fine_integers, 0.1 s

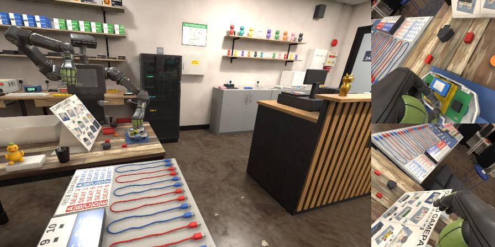R 425 -44 1106, 0 0 -100, 100 0 0, 96, tips 15 -12 123, 21 106 124, 4 106 125, -13 107 122, -28 104 102. L 566 312 804, -1 1 -100, -83 55 2, 0, tips 13 -37 123, 16 -59 124, 7 -43 70, -10 -40 62, -21 -40 55. Base. Camera 1747 137 1244, -86 40 -32, 41 91 4
42452,-4377,110628,22212,22206,-43,9600,1495,-1202,12307,2111,10564,12424,395,10632,12533,-1254,10667,12163,-2815,10435,10223,56551,31222,80410,14802,-27653,-306,0,1322,-3727,12285,1589,-5866,12405,678,-4328,6960,-970,-4027,6175,-2070,-3983,5535,0,0,0

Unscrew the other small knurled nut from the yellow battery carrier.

42380,-4404,110659,22218,22212,-26,9600,1492,-1200,12307,2112,10562,12425,393,10631,12533,-1256,10666,12164,-2816,10434,10224,56340,31122,80480,20316,-23865,-149,0,1650,-4857,11912,1800,-4738,12016,678,-4328,6660,-970,-4027,5875,-1991,-3907,5412,-3,-2,-1
